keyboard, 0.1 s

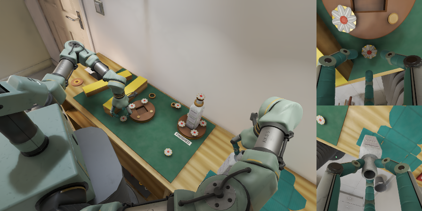R 323 581 284, 0 100 0, 74 0 -67, 23, tips 0 -19 146, 17 11 146, -16 11 146. L -176 822 655, 0 100 0, 86 0 -50, 53, tips 0 34 146, 30 -17 146, -30 -18 147. Base. Camera 898, 3 75 66, 100 -4 0

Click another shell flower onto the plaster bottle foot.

R> x15
